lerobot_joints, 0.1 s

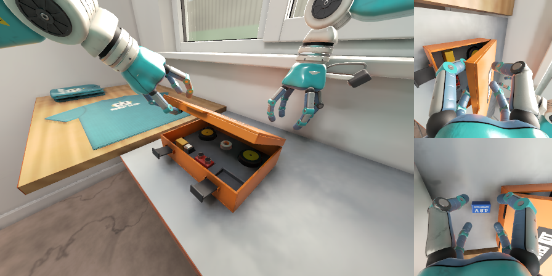R joints 83 34 -76 72 92 -84 -45, 530 -118 107, -7 5 -100, -16 98 6, 68, tips 0 -41 123, 41 0 123, 0 40 123, -41 0 123. L joints 50 60 -51 129 -136 63 90, 472 156 156, 59 -40 -71, 81 30 50, 43, tips 0 29 122, 28 0 121, 0 -27 121, -26 0 121. Torso joints 388. Base. Head 12 33. Camera 165 19 259, 82 18 -55, 21 -98 0
{"right_j1.pos": 82.6, "right_j2.pos": 33.6, "right_j3.pos": -75.9, "right_j4.pos": 72.4, "right_j5.pos": 92.1, "right_j6.pos": -83.7, "right_j7.pos": -45.2, "right_grip.pos": 54, "right_thumb_x.pos": 0.0, "right_thumb_y.pos": -40.6, "right_thumb_z.pos": 123.1, "right_index_x.pos": 40.5, "right_index_y.pos": 0.0, "right_index_z.pos": 122.9, "right_middle_x.pos": 0.0, "right_middle_y.pos": 40.5, "right_middle_z.pos": 123.1, "right_ring_x.pos": -40.6, "right_ring_y.pos": 0.0, "right_ring_z.pos": 123.1, "left_j1.pos": 49.5, "left_j2.pos": 59.6, "left_j3.pos": -51.2, "left_j4.pos": 129.3, "left_j5.pos": -136.3, "left_j6.pos": 62.9, "left_j7.pos": 90.4, "left_grip.pos": 34, "left_thumb_x.pos": 0.0, "left_thumb_y.pos": 28.7, "left_thumb_z.pos": 121.7, "left_index_x.pos": 27.9, "left_index_y.pos": 0.0, "left_index_z.pos": 121.1, "left_middle_x.pos": 0.0, "left_middle_y.pos": -27.4, "left_middle_z.pos": 121.0, "left_ring_x.pos": -26.4, "left_ring_y.pos": 0.0, "left_ring_z.pos": 121.1, "t1.pos": 387.8, "forward.pos": 0.0, "left.pos": 0.0, "turn_left.pos": 0.0, "pan.pos": 12.4, "tilt.pos": 33.0}

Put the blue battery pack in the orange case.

{"right_j1.pos": 83.0, "right_j2.pos": 25.2, "right_j3.pos": -76.1, "right_j4.pos": 60.1, "right_j5.pos": 91.0, "right_j6.pos": -82.8, "right_j7.pos": -49.3, "right_grip.pos": 54, "right_thumb_x.pos": 0.0, "right_thumb_y.pos": -41.0, "right_thumb_z.pos": 123.1, "right_index_x.pos": 41.0, "right_index_y.pos": 0.0, "right_index_z.pos": 122.9, "right_middle_x.pos": 0.0, "right_middle_y.pos": 40.6, "right_middle_z.pos": 123.1, "right_ring_x.pos": -40.9, "right_ring_y.pos": 0.0, "right_ring_z.pos": 123.1, "left_j1.pos": 49.6, "left_j2.pos": 59.5, "left_j3.pos": -51.1, "left_j4.pos": 129.3, "left_j5.pos": -136.1, "left_j6.pos": 63.1, "left_j7.pos": 90.5, "left_grip.pos": 43, "left_thumb_x.pos": 0.0, "left_thumb_y.pos": 35.4, "left_thumb_z.pos": 123.4, "left_index_x.pos": 36.1, "left_index_y.pos": 0.0, "left_index_z.pos": 123.3, "left_middle_x.pos": 0.0, "left_middle_y.pos": -36.2, "left_middle_z.pos": 123.2, "left_ring_x.pos": -35.1, "left_ring_y.pos": 0.0, "left_ring_z.pos": 123.3, "t1.pos": 387.8, "forward.pos": 0.0, "left.pos": 0.0, "turn_left.pos": 0.0, "pan.pos": 12.4, "tilt.pos": 33.0}
